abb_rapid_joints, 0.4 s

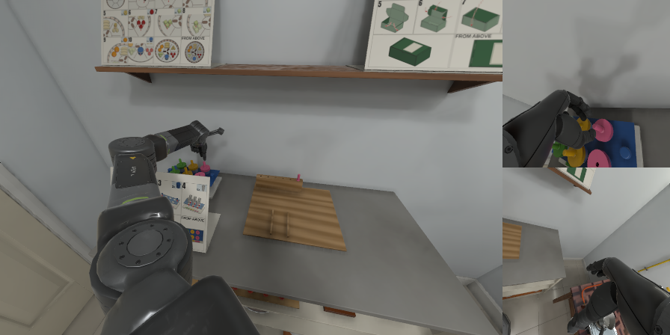R joints 126 49 -63 103 96 -116 55, 351 -232 588, 0 0 -100, 100 0 0, 96, tips 15 -12 123, 21 106 124, 4 106 125, -13 107 122, -28 104 102. L joints 77 87 -89 57 62 -55 59, 340 826 182, 2 5 -100, -25 -97 -5, 23, tips 15 -28 125, 24 -66 126, 6 -65 126, -9 -41 66, -21 -39 59. Torso joints 388. Base. Head 50 35. Camera 47 71 657, 52 63 -58, 77 -64 0
T_ROB_R: MoveAbsJ [126.3,49.4,-63.0,102.5,96.0,-115.7,54.6], vmax, fine, tool0;
T_ROB_R: g_MoveTo 96.0;
T_ROB_R: Set_thumb [15.0,-12.1,123.1];
T_ROB_R: Set_index [21.1,105.7,124.2];
T_ROB_R: Set_middle [4.0,106.3,125.3];
T_ROB_R: Set_ring [-12.5,106.7,121.6];
T_ROB_R: Set_little [-28.1,104.4,102.2];
T_ROB_L: MoveAbsJ [77.4,86.7,-88.5,56.9,61.8,-54.6,58.8], vmax, fine, tool0;
T_ROB_L: g_MoveTo 22.6;
T_ROB_L: Set_thumb [14.6,-28.0,125.0];
T_ROB_L: Set_index [23.8,-65.8,125.8];
T_ROB_L: Set_middle [6.2,-65.4,125.5];
T_ROB_L: Set_ring [-9.5,-40.7,65.6];
T_ROB_L: Set_little [-21.0,-39.5,59.4];
Set_torso [388.5];
Set_base [0.0,0.0,0.0];
Set_head [50.4,35.5];

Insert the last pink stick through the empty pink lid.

T_ROB_L: MoveAbsJ [82.9,86.0,-81.7,65.7,58.0,-65.0,53.6], vmax, fine, tool0;
T_ROB_L: g_MoveTo 23.9;
T_ROB_L: Set_thumb [14.3,-27.6,125.0];
T_ROB_L: Set_index [23.6,-66.1,125.8];
T_ROB_L: Set_middle [6.2,-66.3,125.5];
T_ROB_L: Set_ring [-9.5,-40.7,65.2];
T_ROB_L: Set_little [-21.6,-39.5,58.7];
Set_base [0.1,-0.1,0.0];
